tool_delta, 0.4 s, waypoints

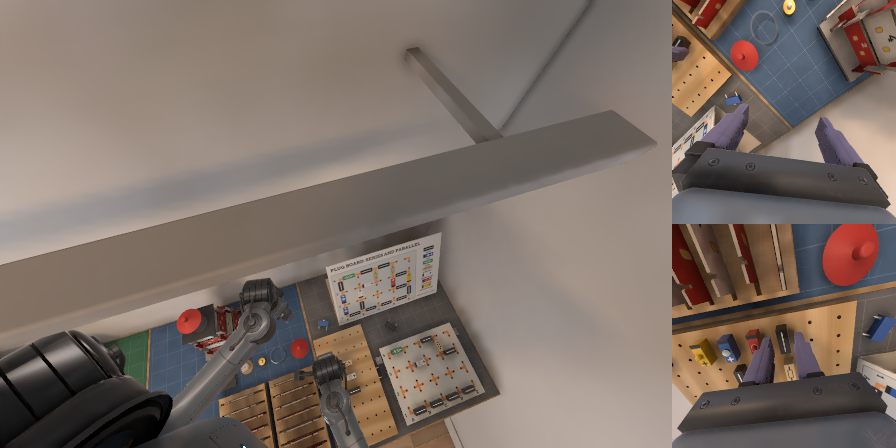R -21 967 -22, 0 100 0, -30 0 95, 30. L -194 832 152, 0 100 0, -84 0 54, 94. Base. Camera 1020, 0 87 49, 100 0 0

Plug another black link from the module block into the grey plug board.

R500500519500500500470 L500500500 B500500500
